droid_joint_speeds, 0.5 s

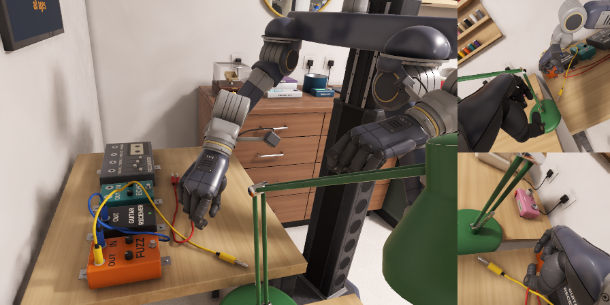R joints -12 51 -42 78 19 -77 21, 525 144 97, 7 4 -100, 81 58 8, 12, tips 17 28 106, 17 66 107, 7 43 74, -10 40 66, -21 39 60. L joints 79 35 -23 135 81 -113 0, 325 281 221, 20 -24 -95, -93 25 -26, 14, tips 17 -26 106, 17 -68 108, 6 -43 74, -10 -40 66, -21 -39 59. Torso joints 532. Base. Camera 760 566 475, -50 -76 -42, -85 53 6

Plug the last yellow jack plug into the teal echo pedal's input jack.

[0.13, -0.39, 0.25, 0.00, 0.38, 0.29, 0.04, 0.88, 0.000, 0.000, 0.000, 0.000, 0.000, 0.000, 0.000, 0.000, 0.000, 0.000, 0.000, 0.000, 0.000, 0.000, 0.000, 0.00, 0.00, 0.00, 0.00, 0.00, 0.00, 0.00, 0.85, 0.000, 0.000, 0.000, 0.000, 0.000, 0.000, 0.000, 0.000, 0.000, 0.000, 0.000, 0.000, 0.000, 0.000, 0.000, 0.000, 0.000, 0.000, 0.000]
